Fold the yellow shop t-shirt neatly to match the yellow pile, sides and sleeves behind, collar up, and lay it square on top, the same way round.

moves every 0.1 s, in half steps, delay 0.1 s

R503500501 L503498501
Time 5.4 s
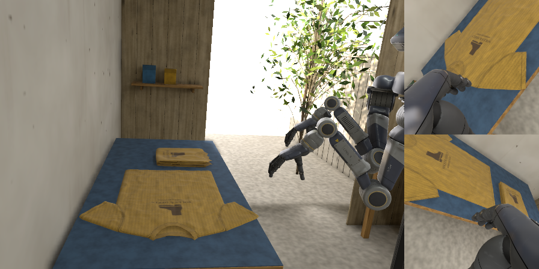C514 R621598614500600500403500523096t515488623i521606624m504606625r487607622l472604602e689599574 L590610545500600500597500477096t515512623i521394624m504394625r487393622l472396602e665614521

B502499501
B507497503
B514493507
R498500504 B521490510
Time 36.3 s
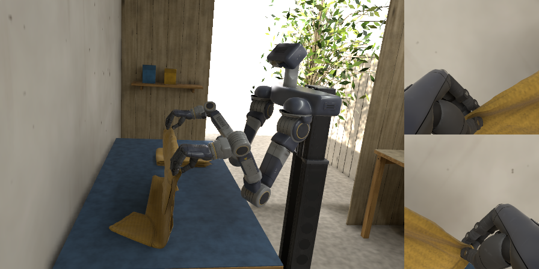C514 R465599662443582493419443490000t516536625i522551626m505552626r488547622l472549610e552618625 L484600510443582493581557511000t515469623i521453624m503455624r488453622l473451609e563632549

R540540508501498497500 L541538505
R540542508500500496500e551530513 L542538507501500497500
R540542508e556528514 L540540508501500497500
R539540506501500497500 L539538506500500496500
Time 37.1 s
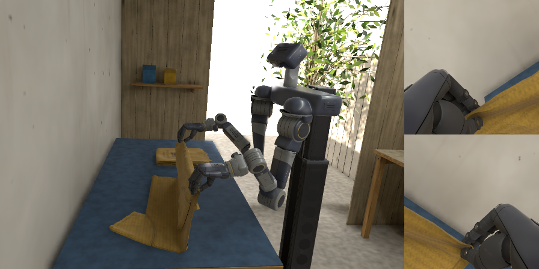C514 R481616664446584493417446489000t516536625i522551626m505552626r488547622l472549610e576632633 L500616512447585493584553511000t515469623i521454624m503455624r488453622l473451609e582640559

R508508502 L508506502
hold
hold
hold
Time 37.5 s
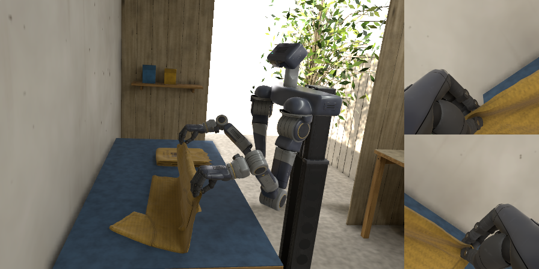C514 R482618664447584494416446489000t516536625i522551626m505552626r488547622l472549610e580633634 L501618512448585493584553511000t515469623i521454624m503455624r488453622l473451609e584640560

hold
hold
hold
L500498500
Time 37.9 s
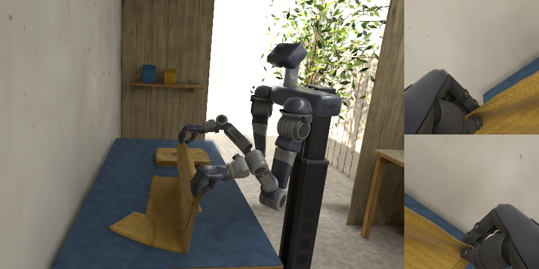C514 R482618664447584493416446489000t516536625i522551626m505552626r488547622l472549610e580633634 L501618512448585493584553511000t515469623i521454624m503455624r488453622l473451609e584640560

hold
hold
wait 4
Re501504509
Re508518535
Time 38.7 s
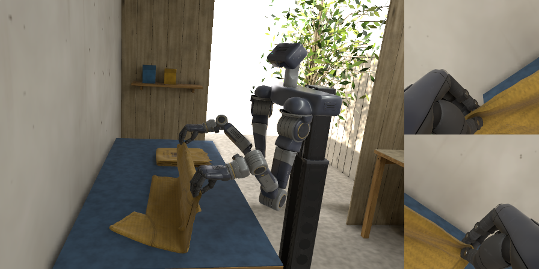C514 R482618664447584493416446489000t516536625i522551626m505552626r488547622l472549610e580633634 L501618512448585493584553511000t515469623i521454624m503455624r488453622l473451609e583640560

Re516528559
Re517528568
R502498503e515522569
Re514518567
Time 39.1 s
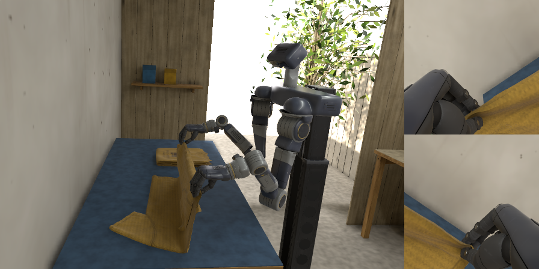C514 R482618664447584493416446489000t516536625i522551626m505552626r488547622l472549610e583638645 L501618512448585493584553511000t515469623i521454624m503455624r488453622l473451609e583641560

Re512514564
Re510510557
Re508506547
R507504503 L507502503
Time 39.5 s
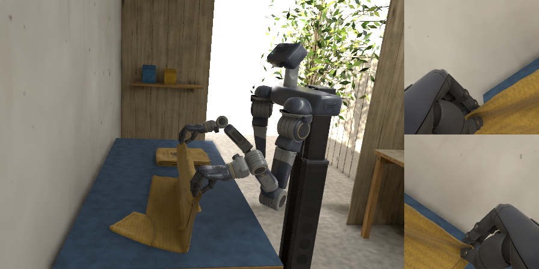C514 R482618664447584493416446489000t516536625i522551626m505552626r488547622l472549610e585641659 L501618512448585493584553511000t515469623i521454624m503455624r488453622l473451609e583640560

R511508503500500500500 L513508501
R518512503e533496602 L518514503
R525518506499500498500e543484613 L524520504
R530528507 L531526504501500497500
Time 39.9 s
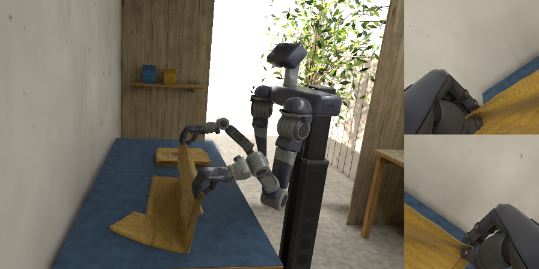C514 R484620665447584494416447489000t516536625i522551626m505552626r488547622l472549610e591641677 L503620512448585493584553511000t515469623i521454624m503455624r488453622l473451609e586641561

R535532504501500497500 L536532505
R538536504 L538536504
R538536504501500497500 L538536504499502498500
R538536504 L537536503501502497500
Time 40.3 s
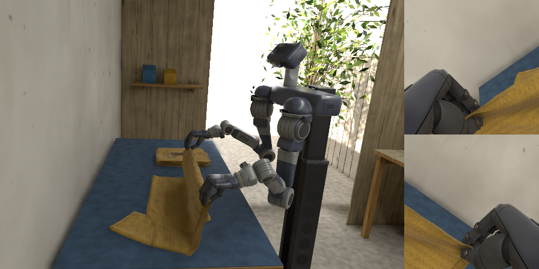C514 R491627666449586494415448489000t516536625i522551626m505552626r488547622l472549610e604634697 L510627513449586493585552511000t515469623i521454624m503455624r488453622l473451609e594642567

R536536505501500497500 L535536504501500497500
R536536505 L536538505
R536536505501500497500 L538536504501500497500
R536538505500500496500 L538536504
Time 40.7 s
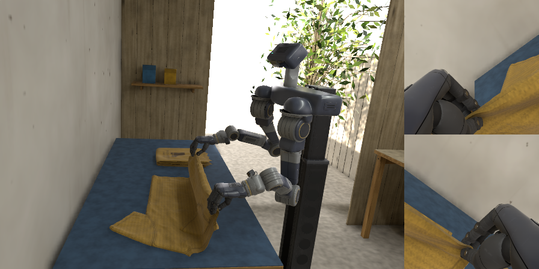C514 R499635667450586494414450489000t516536625i522551626m505552626r488547622l472549610e616626703 L518635514450586494586550511000t515469623i521454624m503455624r488453622l473451609e603641573

R535538504 L535538504501500497500
R535538504501500497500 L535538504501500497500
R535538506 L535538504501500497500
R535538506501500497500 L534538505501500497500
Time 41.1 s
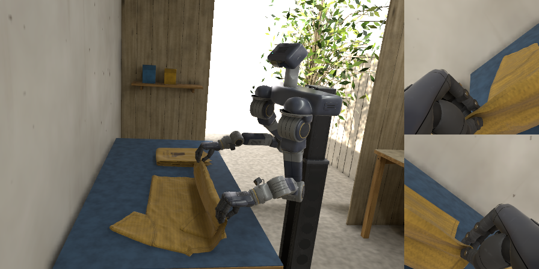C514 R507644668452588494413452489000t516536625i522550626m505552626r488547622l472549610e627619702 L526644515452587494587548511000t515469623i521454624m503455624r488453622l473451609e610639579

R535538504 L534538505
R535540504 L535538504
R534538505499498498500 L535540504
R534538505 L534540505
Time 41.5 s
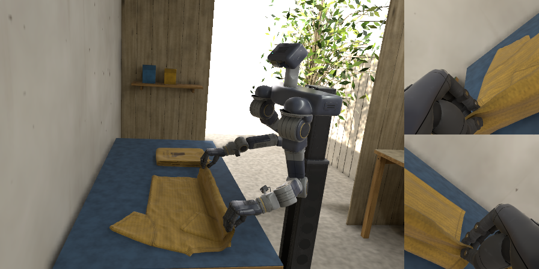C514 R515653669453588495413453489000t516536625i522550626m505552626r488547622l472549610e636613698 L534653516453588494587547511000t515469623i521454624m503455624r488453622l473451609e615637584

R534538505 L534538505
R533536503 L531534504499500498500
R528530503 L527530505
R521524503 L521524503
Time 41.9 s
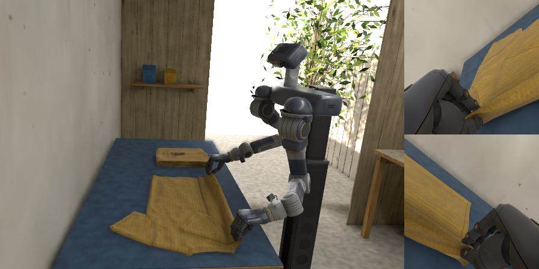C514 R522661669453588494412453489000t516536625i522550626m505552626r488547622l472549610e642609693 L541661517453588494587547511000t515469623i521454624m503455624r488453622l473451609e619635589

R514516503 L514516500
R508510502 L507508500
L503504501
hold
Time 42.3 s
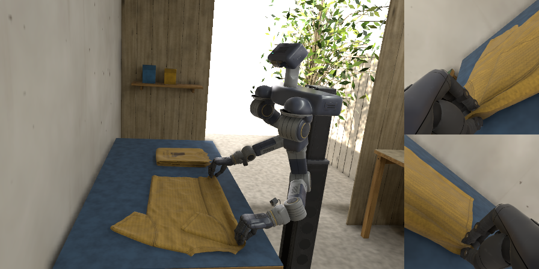C514 R525665670453588494412453489000t516536625i522550626m505552626r488547622l472549610e644607691 L545665517453588494588547511000t515469623i521454624m503455624r488453622l473451609e620634590

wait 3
R500500500
R497500499 L499500498
hold
hold
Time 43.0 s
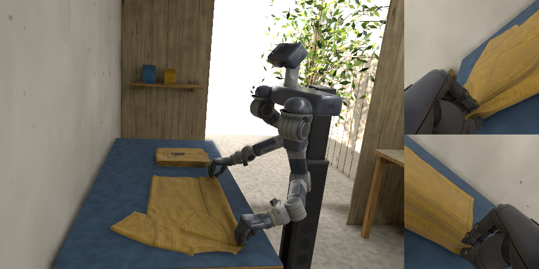C514 R525665670454588494412453489000t516536625i522550626m505552626r488547622l472549610e643607691 L545665517453588494588547511000t515469623i521454624m503455624r488453622l473451609e620634590

hold
R502500499t503536482 L503498501
R504498500t502529487i497484493m500493496r499504500l499503500 L504498500t503473490i498512494m502504497r499497500l499496500
R506496501t500509496i499504500m499506499r500510501l498514501 L504498500t501490497i500494500m500490501r498483503l497487501
R504496500t499489499i500520501m500516499r500521501l499521501 L506496501t500506501i500480502m500475503r500477500l499478501
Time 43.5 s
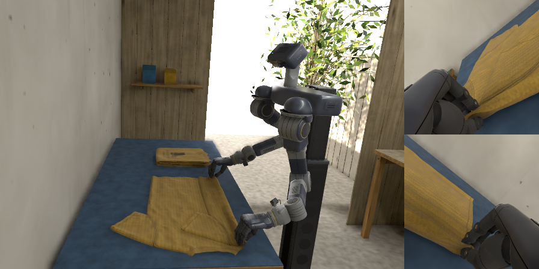C514 R526665670454588494412453489000t516536625i523551626m504552626r487549622l472551610e644607691 L545665517453588494588547511001t515468623i521453625m504453625r487451622l472449609e620634590

R504498500t499483500i499522500m500521500r500521500l501520500 L506496501t500513501i500478501m501480500r500483499l501479500
R504498500t499479501i498518499m500517500r500515499 L504496500t499515502i499483500r502492498
R504496500t499490501i499508499m500507500r500508499l501507499 L504496500t500508501i500489500m501492499r501494499l501494499
R504494500t500498500i500502499 L504496500t500502500i500495500m500495500
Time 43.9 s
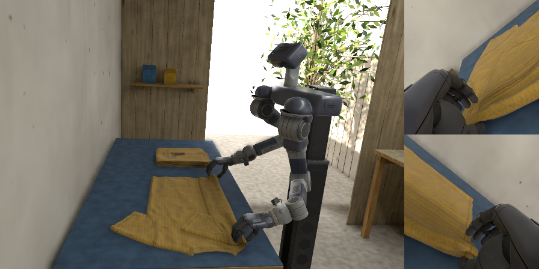C514 R527664670454588494412453489039t515520624i521573626m504574626r487571622l472573610e644606690 L546664517454588494588547511034t515479624i521430625m504431625r487430622l472426610e620634591

R506492501i500499500 L504492500502500499500
R506486501501500497500 L504486500
R504478502501500494500 L504478500500500496500
R502472503501500494500 L504472500500500493500
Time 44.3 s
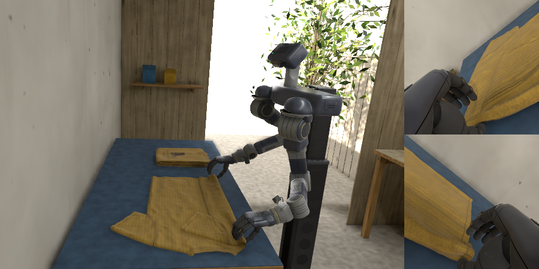C514 R528662670455589494412455489039t515520624i521573626m504574625r487574622l472576610e645604691 L547662517454589494588546511038t515480624i521427626m504427625r488426621l472424609e620634591

R502468503502502492500 L502466499502500492500
R499464503501500490500 L499464498503500489500
R492464503501500490500 L493464497503500489500
R487466501503500489500 L487464499501500490500
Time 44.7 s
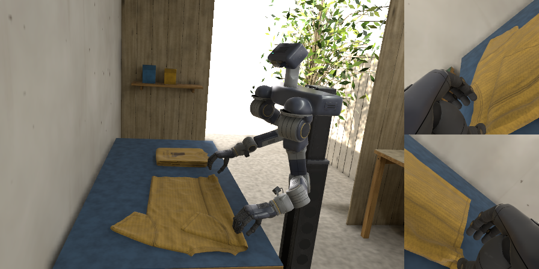C514 R528655671461592495409461488038t515520624i521573626m504574625r487574622l472576610e645601698 L548654517461592495591539512038t515480624i521427626m504427625r488426621l472424609e618635589

R477466498503500489500e458520553 L478466499500500488500
R472468497503500489500e444532554 L471468499501500487500
R469472496503500489500e440538543 L468474501503500489500
R472478497501500490500e443540529 L471480502502500492500
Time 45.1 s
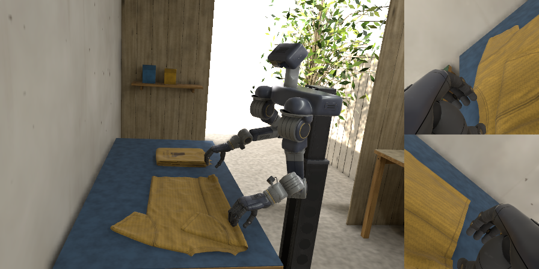C514 R523648671469595496406469488038t515520624i521573626m504574625r487574622l472576610e636604709 L543647517469595496594531512038t515480624i521427626m504427625r488426621l472424609e613638582

R477484498500502493500e453534515 L477484501500500493500
R485490498501502494500 L486488500
L493494500501500497500
R500498500
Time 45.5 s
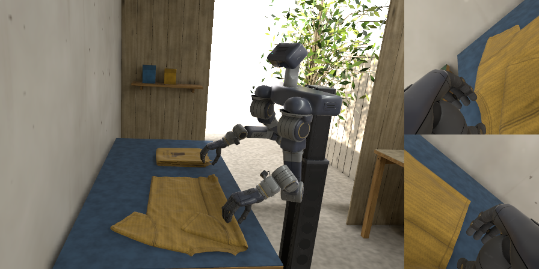C514 R519645670475597497404474488038t515520624i521573626m504574625r487574622l472576610e625612714 L538644517474597497596526513038t515480624i521427626m504427625r488426621l472424609e608640577

hold
hold
hold
Re508512479
Re517522456
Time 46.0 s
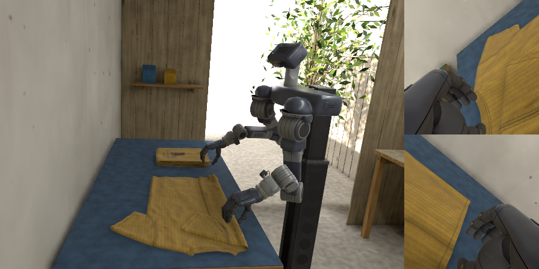C514 R519644670475597497404474488038t515520624i521573626m504574625r487574622l472576610e624612714 L538644517475597497596526513038t515480624i521427626m504427625r488426621l472424609e607640576

Re517524449
Re515524448
Re512524448
Re510520449 L500498500
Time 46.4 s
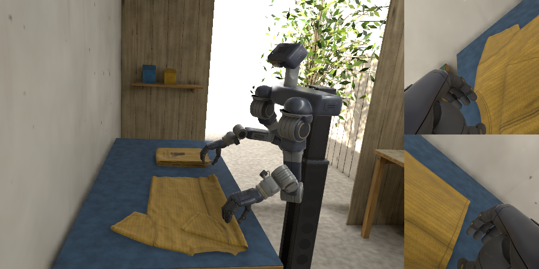C514 R519644670474597497404474488038t515520624i521573626m504574625r487574622l472576610e628617703 L538645517475597497596526513038t515480624i521427626m504427625r488426621l472424609e607640576

R496500498e498520463 L491498501
R489500497e481522481 L481498503
R479500497501498497500e465532489 L467498504501502497500
R470500498501498494500e447540486 L452496507501502494500
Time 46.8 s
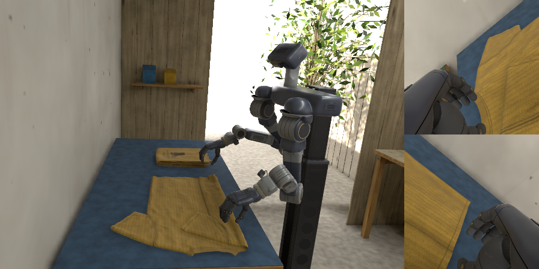C514 R517644670475597497404475488038t515520624i521573626m504574625r487574622l472576610e628622695 L535644517475597497596525513038t515480624i521427626m504427625r488426621l472424609e606641575

R460500497501500494500 L436496507501500494500
R454500494500500493500 L424496507498500494500
R451500493500500493500 L423496509498500494500
R451500493501500494500 L424496510501500494500
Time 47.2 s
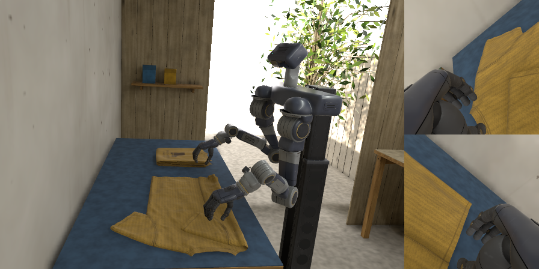C514 R507645668480598497403480487038t515520624i521573626m504574625r487574622l472576610e613633690 L520644519480598497597520512038t515480624i521427626m504427625r488426621l472424609e598642569

R452500495501500494500 L422496511501500494500
R452498495501500494500 L422496511501500494500
R454500494501500494500 L425496512500500496500
R454500494501500494500 L425498512500500496500
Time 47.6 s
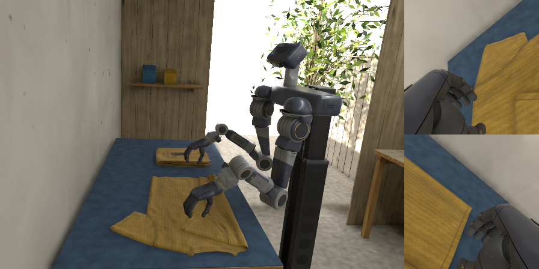C514 R496645667485599498402484487038t515520624i521573626m504574625r487574622l472576610e596641676 L502643521485599499598515512038t515480624i521427626m504427625r488426621l472424609e585641563

R452500495501500494500 L425498512500500496500
R452500495501500494500 L425498512500500496500
R452500495501500494500 L426498514501500494500
R452502495501500494500 L426498514501500494500
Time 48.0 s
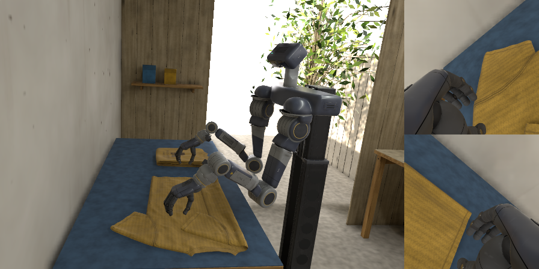C514 R485645666490599499401490487038t515520624i521573626m504574625r487574622l472576610e580641662 L485643524490599499599510512038t515480624i521427626m504427625r488426621l472424609e572638560

R451504493501500494500 L424500515500500496500
R449506494501500494500e442480461 L422504516500500496500
R447510495501500494500e445478466 L422508519500500496500
R446512494500500496500e449478475 L422512519500500496500
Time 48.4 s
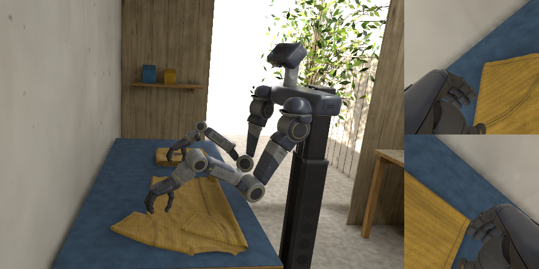C514 R474647664495600499401495487038t515520624i521573626m504574625r487574622l472576610e566638653 L467644527495600500599505512038t515480624i521427626m504427625r488426621l472424609e559631558

R449516494500500496500e455480481 L422516519500500496500
R452520495502500496500 L424520517501500497500
R455522496501500497500 L430522516501500497500
R457524496 L436524514
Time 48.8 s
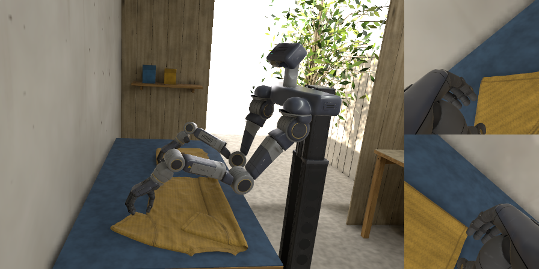C514 R462651663499600500401499486038t515520624i521573626m504574625r487574622l472576610e556633648 L450649531499600500599501512038t515480624i521427626m504427625r488426621l472424609e547623557

R465530496500502500500 L444532512500500500500
R470536498 L448542511
R476538499 L458548508
R483538499 L468550506
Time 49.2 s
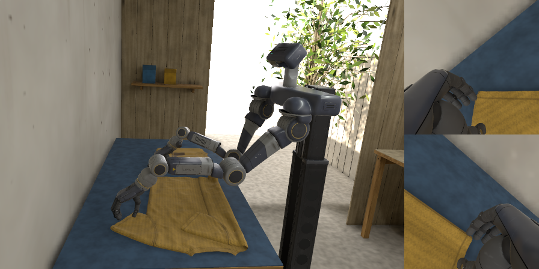C514 R454659662500600500401500487038t515520624i521573626m504574625r487574622l472576610e550630648 L437657534500600500599500512038t515480624i521427626m504427625r488426621l472424609e538613555

R489532497 L479542504
R493524500 L488530503
R498512501 L496516500
R501504502
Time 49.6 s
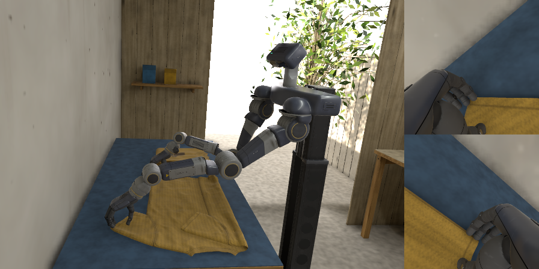C514 R451666662500600500401500487038t515520624i521573626m504574625r487574622l472576610e550630649 L432666534500600500599500512038t515480624i521427626m504427625r488426621l472424609e534606554

hold
hold
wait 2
R503498501
R504496500 L507498503
